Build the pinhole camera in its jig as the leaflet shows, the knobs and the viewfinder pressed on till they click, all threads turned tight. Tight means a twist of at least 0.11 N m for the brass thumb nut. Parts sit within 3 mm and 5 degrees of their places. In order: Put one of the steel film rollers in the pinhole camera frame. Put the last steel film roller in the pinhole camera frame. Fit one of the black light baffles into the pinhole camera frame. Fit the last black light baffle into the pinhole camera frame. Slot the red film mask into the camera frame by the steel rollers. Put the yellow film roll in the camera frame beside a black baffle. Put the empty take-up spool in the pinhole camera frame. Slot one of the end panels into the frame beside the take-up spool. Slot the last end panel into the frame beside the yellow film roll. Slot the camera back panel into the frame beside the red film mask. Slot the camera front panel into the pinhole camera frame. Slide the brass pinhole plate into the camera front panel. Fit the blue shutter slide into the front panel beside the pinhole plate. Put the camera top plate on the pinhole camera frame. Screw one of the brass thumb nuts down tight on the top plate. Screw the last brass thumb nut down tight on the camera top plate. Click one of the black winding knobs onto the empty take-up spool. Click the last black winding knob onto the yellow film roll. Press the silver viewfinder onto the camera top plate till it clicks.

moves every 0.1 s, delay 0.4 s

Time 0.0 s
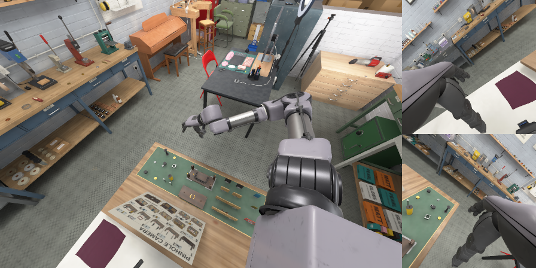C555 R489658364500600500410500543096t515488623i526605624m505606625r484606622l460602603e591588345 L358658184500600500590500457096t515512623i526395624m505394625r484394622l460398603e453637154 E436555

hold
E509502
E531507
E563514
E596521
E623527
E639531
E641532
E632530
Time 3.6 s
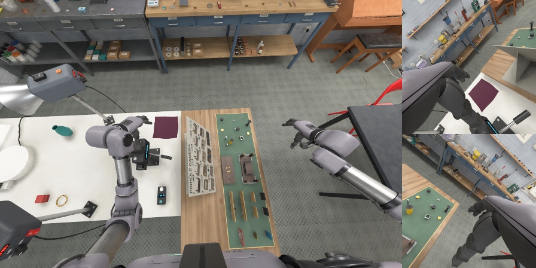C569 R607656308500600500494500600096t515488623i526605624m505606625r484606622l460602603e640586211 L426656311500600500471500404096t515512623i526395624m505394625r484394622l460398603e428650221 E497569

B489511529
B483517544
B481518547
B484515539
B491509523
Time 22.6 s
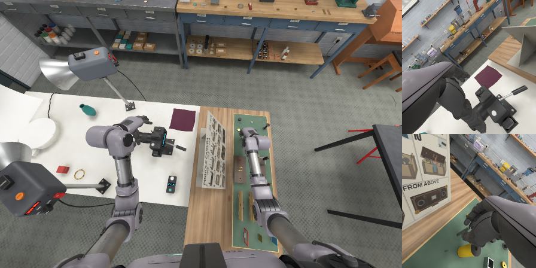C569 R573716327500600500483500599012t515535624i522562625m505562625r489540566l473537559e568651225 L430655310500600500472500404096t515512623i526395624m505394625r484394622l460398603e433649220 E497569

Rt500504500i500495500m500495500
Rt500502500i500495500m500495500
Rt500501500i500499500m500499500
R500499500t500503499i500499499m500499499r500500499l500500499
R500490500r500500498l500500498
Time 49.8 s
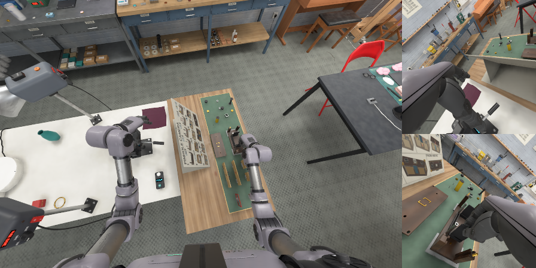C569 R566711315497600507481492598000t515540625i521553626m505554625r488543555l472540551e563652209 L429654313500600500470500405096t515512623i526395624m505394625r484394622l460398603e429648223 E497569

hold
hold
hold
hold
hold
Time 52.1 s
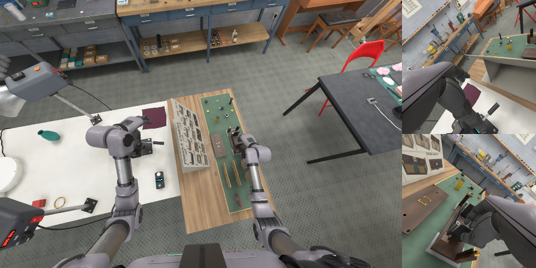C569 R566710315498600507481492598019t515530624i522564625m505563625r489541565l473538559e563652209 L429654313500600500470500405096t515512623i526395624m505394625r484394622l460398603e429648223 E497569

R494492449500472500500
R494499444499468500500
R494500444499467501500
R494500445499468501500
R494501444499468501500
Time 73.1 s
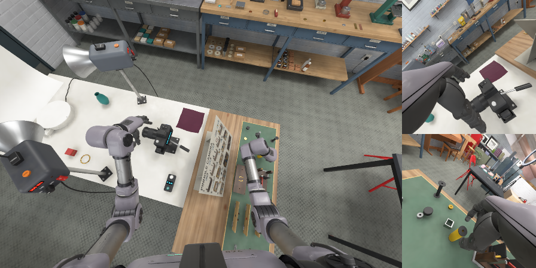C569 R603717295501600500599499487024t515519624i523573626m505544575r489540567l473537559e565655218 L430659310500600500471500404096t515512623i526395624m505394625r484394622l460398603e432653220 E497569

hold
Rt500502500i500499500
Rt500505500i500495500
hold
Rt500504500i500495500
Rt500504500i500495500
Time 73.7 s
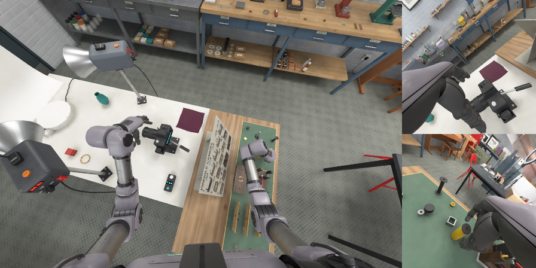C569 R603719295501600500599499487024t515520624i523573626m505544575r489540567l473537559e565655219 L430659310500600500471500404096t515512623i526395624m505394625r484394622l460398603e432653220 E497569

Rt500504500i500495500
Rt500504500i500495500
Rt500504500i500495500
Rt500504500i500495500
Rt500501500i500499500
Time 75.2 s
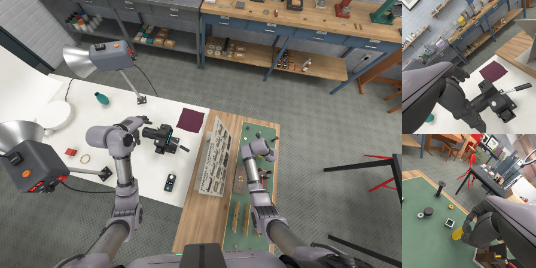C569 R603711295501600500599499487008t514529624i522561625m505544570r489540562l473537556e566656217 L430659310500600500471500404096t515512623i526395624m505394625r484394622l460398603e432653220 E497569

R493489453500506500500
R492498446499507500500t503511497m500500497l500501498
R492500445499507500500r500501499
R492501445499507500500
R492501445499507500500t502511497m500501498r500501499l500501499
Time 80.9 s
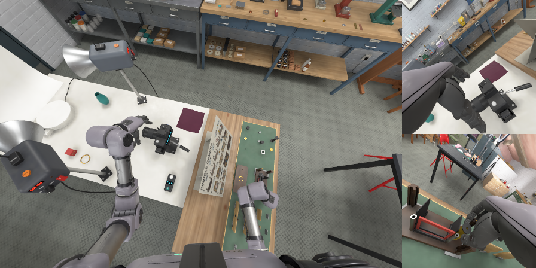C569 R594716235503600498592497461014t515526624i522565625m505545562r488542556l472539552e558647168 L430659310500600500471500404096t515512623i526395624m505394625r484394622l460398603e432653220 E497569

hold
R500492500m500501502r500500502l500500502
R500482500
R503474508500497500500m500500501
R508470519500494500500
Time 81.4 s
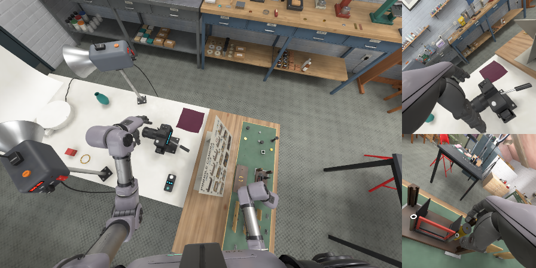C569 R594716235503600498592497461022t515521624i523572625m505543573r489540565l473537559e558647168 L430659310500600500471500404096t515512623i526395624m505394625r484394622l460398603e432653220 E497569

R515477533500490500500
R519491544500486500500
R522498550500484500500
R522499552500483500500
R523499552500483500500
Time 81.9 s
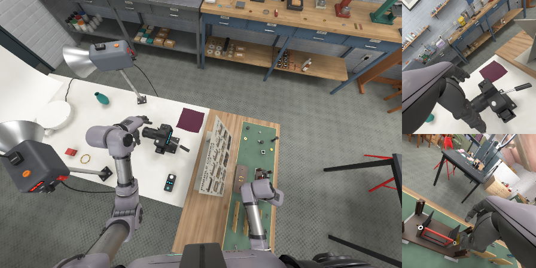C569 R597704243503600499595497469022t515521624i523572625m505543574r489540566l473538560e562649171 L430659310500600500471500404096t515512623i526395624m505394625r484394622l460398603e432653220 E497569

R522500551500484500500
R522500552501484500500
R521500551501484500500
R522500552501483500500
R522499551501483500500
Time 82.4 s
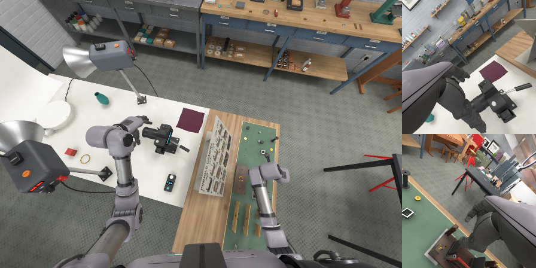C569 R609704271503600498600497498022t515521624i523572625m505543574r489540566l473538560e575653190 L430659310500600500471500404096t515512623i526395624m505394625r484394622l460398603e432653220 E497569

R522500551501483500500
R522500551501484500500
R522500551501484499500
R521501550501484499500
R517508542501486500500
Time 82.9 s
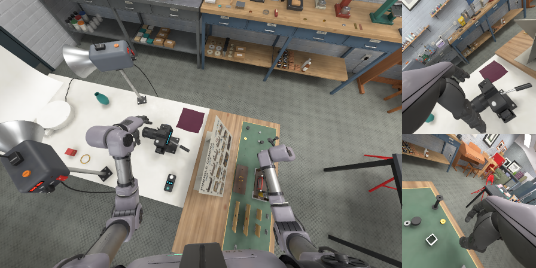C569 R621704298503600500596498529022t515521624i523572625m505543574r489540566l473538560e585652210 L430659310500600500471500404096t515512623i526395624m505394625r484394622l460398603e432653220 E497569

R513517532501490500500
R508522519501494500500
R502521508501497500500
R499514500
hold
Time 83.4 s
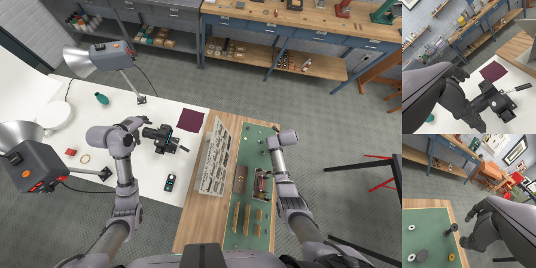C569 R631707322503600501585497552022t515521624i523572625m505543574r489540566l473538560e588648230 L430659310500600500471500404096t515512623i526395624m505394625r484394622l460398603e432653220 E497569

hold
hold
R499507500t500501500i500499500
R499514500t501506499i500495499m500500499r500500499l500500499
R499518500t500501500i500499500m500500501r500500501l500499500
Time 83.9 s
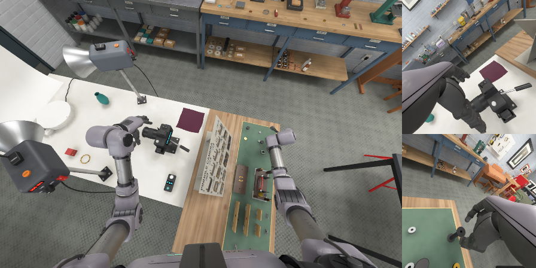C569 R632713324503600501584497555022t515521624i523572625m505543574r489540566l473538560e587648233 L430659310500600500471500404096t515512623i526395624m505394625r484394622l460398603e432653220 E497569

R499519500i500501500
R500516500m500500501r500500501l500500501
R500512500
R500506500
hold
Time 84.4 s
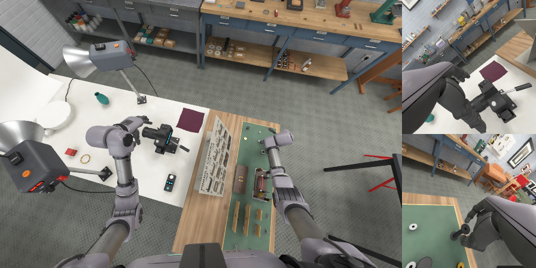C569 R631720324503600501584497554018t515523624i523570625m505543575r489540566l473537559e585647236 L430659310500600500471500404096t515512623i526395624m505394625r484394622l460398603e432653220 E497569

hold
R500500500500500501500t500502500i500499500
Rt500505500i500496500
hold
Rt500504500i500496500
Rt500504500i500496500
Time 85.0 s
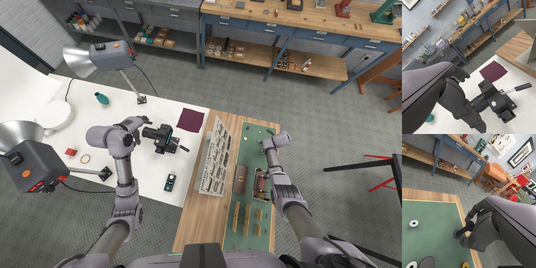C569 R631723324503600501584497554020t515522624i523571625m505543575r489540566l473538560e584647238 L430659310500600500471500404096t515512623i526395624m505394625r484394622l460398603e432653220 E497569

Ri500496500
Rt500504500i500496500
Rt500504500i500496500
Ri500496500
Rt500504500i500496500
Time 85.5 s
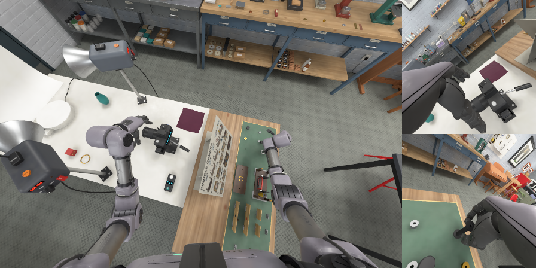C569 R631723324502600501584498554011t515528624i522566625m505543575r489540566l473538560e584647238 L430659310500600500471500404096t515512623i526395624m505394625r484394622l460398603e432653220 E497569

Rt500504500i500496500
Rt500504500i500496500
Rt500504500i500496500
Rt500501499i500498499
Rt501506498i500494498m500500498r500501498l500500498
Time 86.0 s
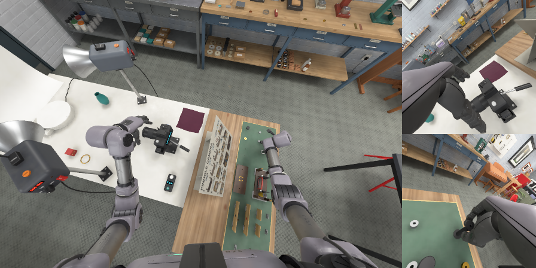C569 R631723324502600501584498554003t515534624i522560625m505543575r489540566l473538560e584647238 L430659310500600500471500404096t515512623i526395624m505394625r484394622l460398603e432653220 E497569

Rt501510496i499491496m500500497r500500497
R500499500m500500497r500500497l500500497
R500490500m500500497r500500497
R500480500t502508498m500500497r500500497l500500498
R501470500i499491497m500500497r500500497l500500498
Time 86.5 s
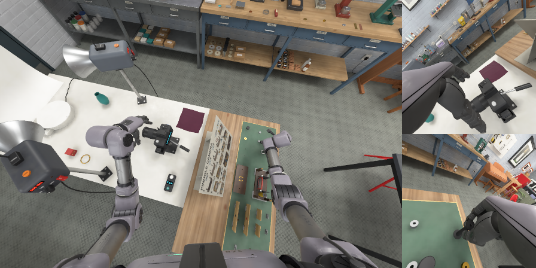C569 R631723324502600501584498554000t515536624i521557625m505543573r489540565l473538559e584647238 L430659310500600500471500404096t515512623i526395624m505394625r484394622l460398603e432653220 E497569

R500462499500501500500t503508498m500500497r500500497l500500498
R498456495500503500500
R494456489500505500500m500500497r500501497l500500498
R487470475500511500500
R480485462499518500500m500500497r500501498l500501498
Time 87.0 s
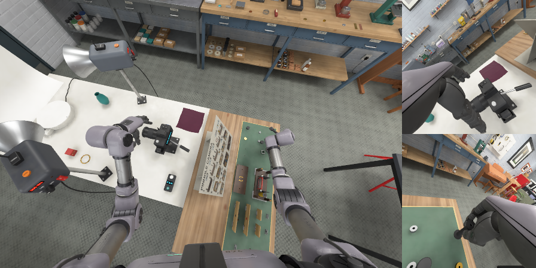C569 R631711324502600502584497554000t514537624i521557625m505544569r489540560l473538555e587648232 L430659310500600500471500404096t515512623i526395624m505394625r484394622l460398603e432653220 E497569

R476497454499521501500
R476500453499521501500m500501498r500501499l500501498
R476501453499522500500
R476501454499522500500
R476501453499522500500
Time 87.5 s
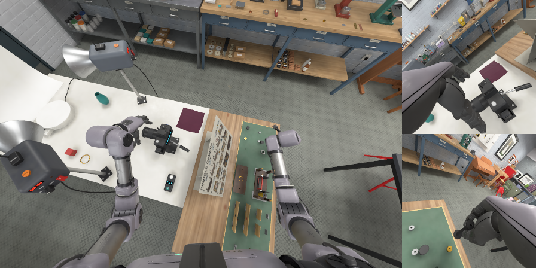C569 R624697309503600502594497533000t515536624i521557625m505544565r488541557l473538553e587651218 L430659310500600500471500404096t515512623i526395624m505394625r484394622l460398603e432653220 E497569

R476501452499522500500m500501499r500501499l500501499
R476502454499521500500
R477502456499521500500
R480504461499518500500
R484506468499515500500
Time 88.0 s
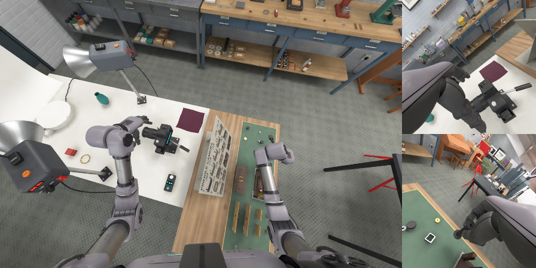C569 R611697284503600501600497494000t515536624i521557625m505545563r488542556l473539551e576655204 L430659310500600500471500404096t515512623i526395624m505394625r484394622l460398603e432653220 E497569

R489509479500510501500
R494510489500505501500
R498507496499502500500
R500503499
hold
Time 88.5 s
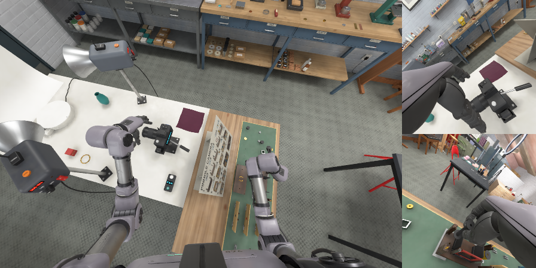C569 R602699266503600500594497465000t515536624i521557625m505546563r488543555l472540551e567655193 L430659310500600500471500404096t515512623i526395624m505394625r484394622l460398603e432653220 E497569

hold
R500509500501500499500
R500518500
R500525499501500499500
R500527500
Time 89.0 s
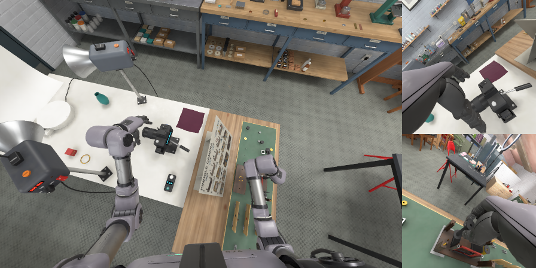C569 R601701264503600499593497464000t515536624i521557625m505546563r488543555l472540551e566655193 L430659310500600500471500404096t515512623i526395624m505394625r484394622l460398603e432653220 E497569

R500523500
R500517500
R500509500
hold
hold
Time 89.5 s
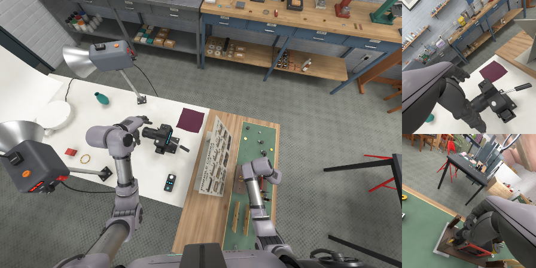C569 R601713264504600500593496463000t515536624i521557625m505546563r488543555l472540551e565655193 L430659310500600500471500404096t515512623i526395624m505394625r484394622l460398603e432653220 E497569

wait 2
R499501500501500500500
R499502500
R499502500
R500502500
R500503500
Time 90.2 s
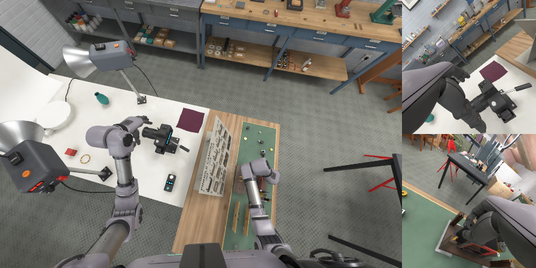C569 R601716264504600501593496464000t515536624i521557625m505546563r488543555l472540551e565655193 L430659310500600500471500404096t515512623i526395624m505394625r484394622l460398603e432653220 E497569

R500504500
R500504500
R500504500
R500505500
R500505500
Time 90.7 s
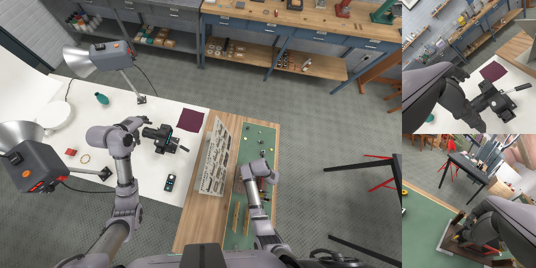C569 R601717264504600501593496464000t515536624i521557625m505546563r488543555l472540551e564655193 L430659310500600500471500404096t515512623i526395624m505394625r484394622l460398603e432653220 E497569

R500505500
R500504500
hold
hold
hold
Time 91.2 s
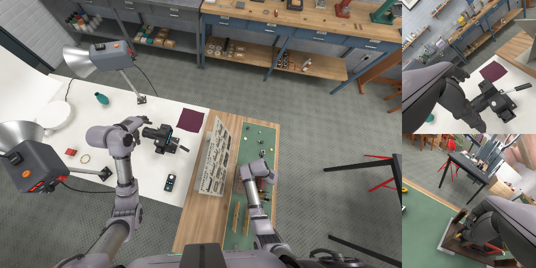C569 R601720264504600501593496464000t515536624i521557625m505546563r488543555l472540551e564655194 L430659310500600500471500404096t515512623i526395624m505394625r484394622l460398603e432653220 E497569

R500501500t502504499i500495499
Rt500501500i500499500
Rt500499500i500501500
R500500500
Rt500499500i500501500
Rt500499500i500501500
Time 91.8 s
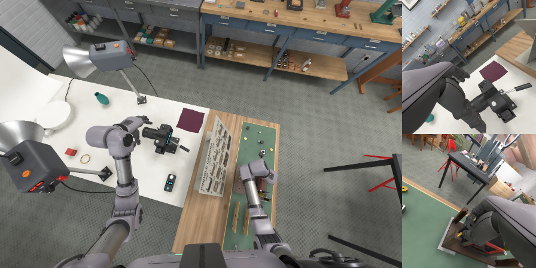C569 R601720265504600501593496464000t515536624i521557626m505546563r488543555l472540551e564655194 L430659310500600500471500404096t515512623i526395624m505394625r484394622l460398603e432653220 E497569

Rt500495500i500505500m500500501r500500501
Rt501491500i501509500m500499505r500498505l500499504
Rt501490500i501509500m500499506r500499505l501498506
Rm500500506r500499505l500498507
Rt500497500m500500506r500499505
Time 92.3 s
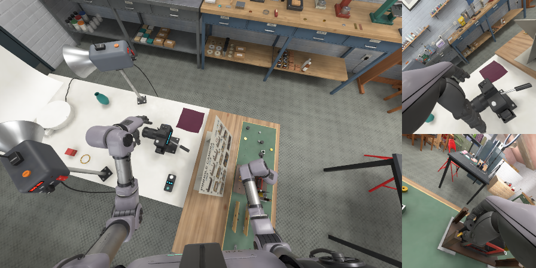C569 R601720265504600501593496464004t514534624i522560626m505546563r488543556l472540551e564655194 L430659310500600500471500404096t515512623i526395624m505394625r484394622l460398603e432653220 E497569

Ri500501500m500499505r500499505l500500503
R500496500m500499504r500499504
R500489500
R500481500
R500474500
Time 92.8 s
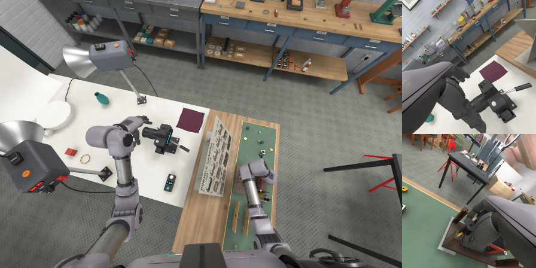C569 R601720265504600501593496464018t515524624i522569626m505544572r489541564l473538558e564655194 L430659310500600500471500404096t515512623i526395624m505394625r484394622l460398603e432653220 E497569

R500471500
R500472500
R500478500
R500483500
R500489500
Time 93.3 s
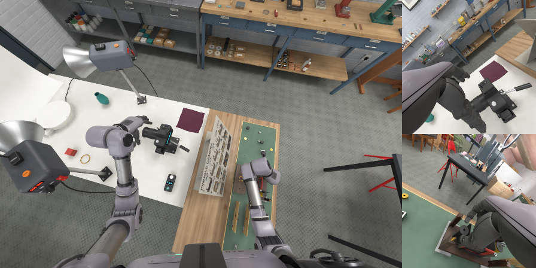C569 R601709265504600502593497464017t515524624i522569626m505544574r489540566l473538559e565655192 L430659310500600500471500404096t515512623i526395624m505394625r484394622l460398603e432653220 E497569

hold
hold
hold
B496499498
B486498494
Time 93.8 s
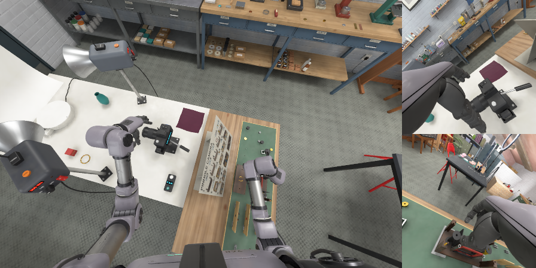C569 R601702265504600501593497464017t515524624i522569626m505544574r489540566l473538559e566655192 L430659310500600500471500404096t515512623i526395624m505394625r484394622l460398603e432653220 E497569

B472496488
B458494481
B448493477
B442492475
R500500499 B440492474
B444492475
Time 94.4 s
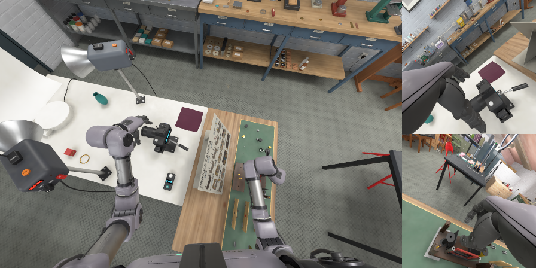C569 R601699258504600501592496462017t515524624i522569626m505544574r489540566l473538559e565652183 L432656307500600500469500405096t515512623i526395624m505394625r484394622l460398603e432650214 E497569

B453493479
B463495483
B478497490
hold
hold
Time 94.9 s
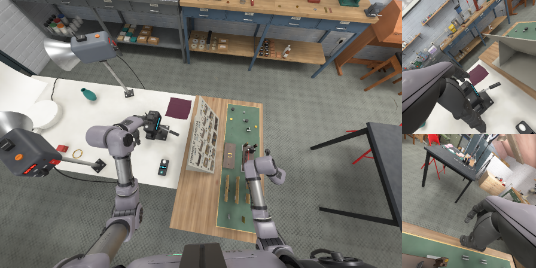C569 R600701262504600501593497462017t515524624i522569626m505544574r489540566l473538559e564654187 L430658310500600500470500405096t515512623i526395624m505394625r484394622l460398603e431652218 E497569

hold
hold
hold
hold
Rt500499500i500501500
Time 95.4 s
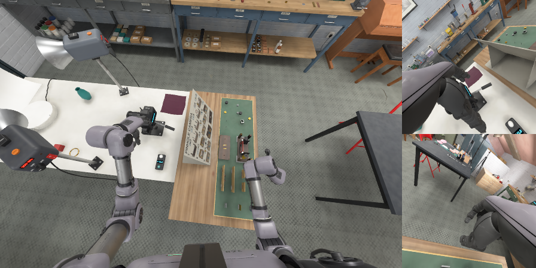C569 R599697268504600502593497463017t515524624i522569626m505544574r489540566l473538559e564650196 L429654315500600500470500404096t515512623i526395624m505394625r484394622l460398603e430648224 E497569

Rt500494501i501508502m500500507
Rt499483502i502517502m500505525
Rt500472500i503529500m500529545
Rt500471498i503528497m500552542
Rt501479497i502517498m500553526
Rt500489498i501509498m500535507
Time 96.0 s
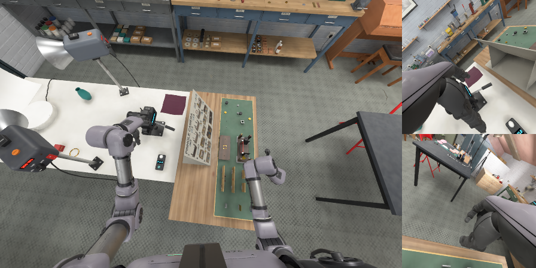C569 R600697268504600501593496463027t515518625i523577627m505543583r489540566l473538559e564651195 L429654314500600500470500405096t515512623i526395624m505394625r484394622l460398603e430648224 E497569

Rm500518501
hold
hold
R498500499500494500500t500502501i500495501m500497500
R496500499499486501500t500505501i499492501m500492499
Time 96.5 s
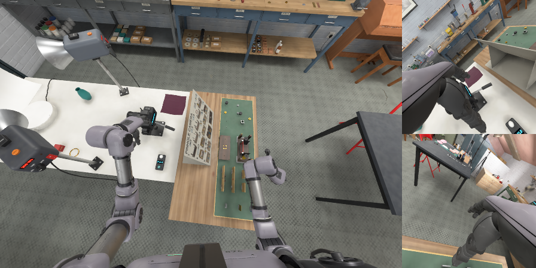C569 R600697268504600501593496463096t515488623i526605625m505602625r489540566l473538559e564651195 L429654314500600500470500405096t515512623i526395624m505394625r484394622l460398603e430648224 E497569

R494501498499479501500t500509502i499489501m500489500
R493501498499474501500t500511501i499490500m500489500
R491501497499470502500t500511500i499490500m500489500
R490501497499467502500t500508500i499490500m500489500
R490501497499466502500i499489500m500489500
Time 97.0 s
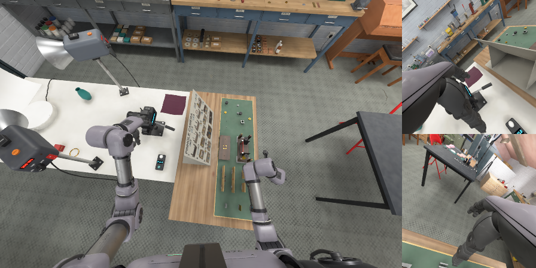C569 R598697267503600501598497480091t515492624i525597626m505599625r489540566l473538559e562650191 L429654314500600500470500405096t515512623i526395624m505394625r484394622l460398603e430648224 E497569

R490501497499467502500t500502498i499489500m500489500
R491500497499467502500t500505499i499489500m500489500
R491500497499467502500t500508500i499489500m500489500
R490501498499466502500t500510500i499489500m500489500
R490501499500466502500t500511500i499494500m500489500
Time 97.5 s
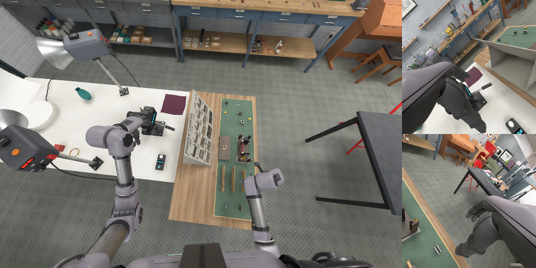C569 R593698266500600499592500539062t515504625i524581626m505582625r489540566l473538559e562645175 L429654314500600500470500405096t515512623i526395624m505394625r484394622l460398603e430648224 E497569

R490501499500466502500t500511500i499494500m500495500
R490501499500466502500t500511500i500496500m500496500
R490501500500467502500t500511500
R490500500500467502500t500502499i500497499m500497499
R490500500500467502500t500505499i500496499m500496499r500500499l500500499
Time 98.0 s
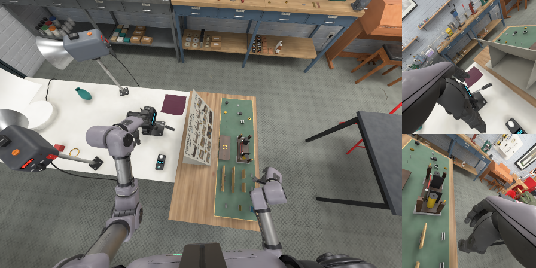C569 R588698265499600496552504585034t515518624i522567626m505566626r489540566l473538559e572638165 L429654314500600500470500405096t515512623i526395624m505394625r484394622l460398603e430648224 E497569

R490500501500466502500t500501500i500500499m500499500r500500501l500500501
R490501501501466502500t500503500i500501500m500501500
R490501501501467503500t500499500r500500501l500500501
R489501502501466503500t500503499i500498500m500499499r500500499l500500499
R490500504501466502500t500501500i500500501m500501500r500500499l500500499
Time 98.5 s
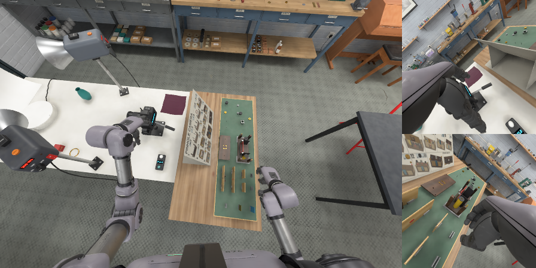C569 R582698265500600495493505600020t515527624i522562625m505562625r489540565l473538559e589632164 L429654314500600500470500405096t515512623i526395624m505394625r484394622l460398603e430648224 E497569

R490501504501467502500i500501500m500500501
R489501504501466503500t500504500i500499500m500498500r500500499
R489500504502467503500t500500501i500501500m500500501r500500501l500500501
R490500504502467503500t500501500i500499500m500499500
R490501504501466503500i500501500m500502500
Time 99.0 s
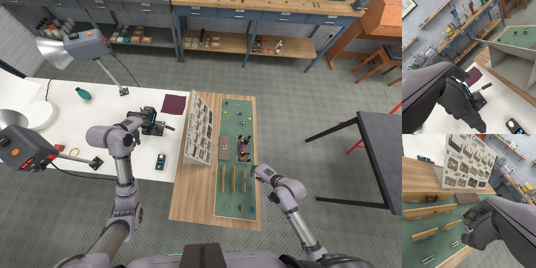C569 R576699266500600498436501577020t515529624i522563625m505564625r489540565l473538559e605628173 L429654314500600500470500405096t515512623i526395624m505394625r484394622l460398603e430648224 E497569

R490503504501467503500
R491510504501471502500m500501500
R492516503501476502500
R494518502500485501500
R498516501
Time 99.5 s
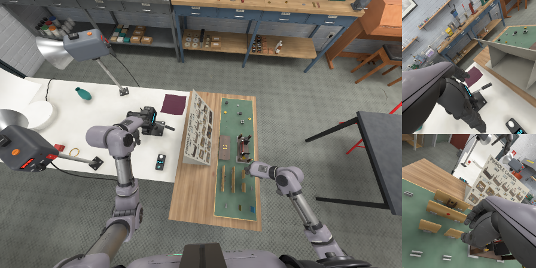C569 R571700268496600500403496526018t515530624i522563625m505564625r489540566l473538560e606633187 L429654314500600500470500405096t515512623i526395624m505394625r484394622l460398603e430648224 E497569

R500510500499499500500
hold
R500500500
hold
R500501500
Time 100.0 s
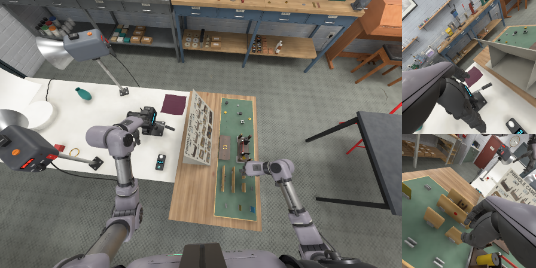C569 R568708269494600500400494503019t515530624i522564625m505564625r489540566l473538560e597641194 L429654314500600500470500405096t515512623i526395624m505394625r484394622l460398603e430648224 E497569

R500507499501499500500
R499513499
R499515499
R500512500
R500507499
hold
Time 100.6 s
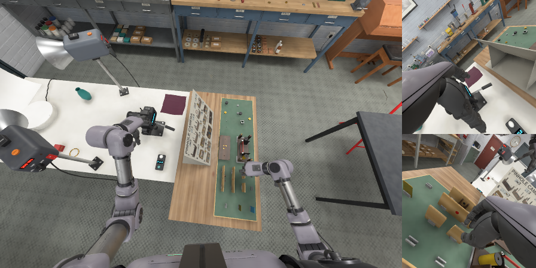C569 R568711269494600501400494502019t515530624i522564625m505564625r489540566l473538560e595642195 L429654314500600500470500405096t515512623i526395624m505394625r484394622l460398603e430648224 E497569

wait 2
Ri500499500m500498500
Rt500504500i500496500m500495500
Rm500495500
Ri500496500m500495500
Rt500503500i500495500m500495500
